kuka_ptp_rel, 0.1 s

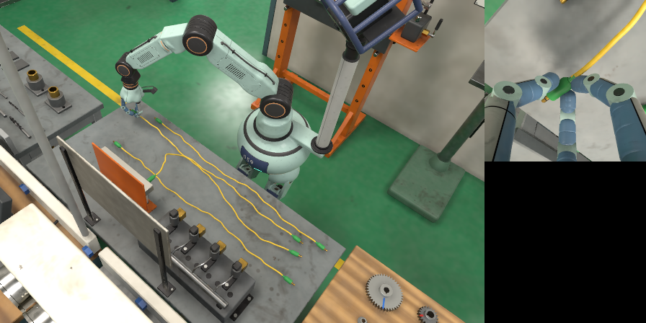R joints 61 42 86 9 48 -88, 264 -506 905, 1 -1 -100, 93 37 0, 12, tips 0 -16 148, 11 9 146, -8 8 145. Torso joints 280. Base. Camera 980 515 2117, -53 -33 -78, -63 77 10

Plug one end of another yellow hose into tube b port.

PTP_REL {A1 -0.10, A2 -0.29, A3 -0.13, A4 -0.23, A5 0.78, A6 -1.58}
GRIP(0.0)
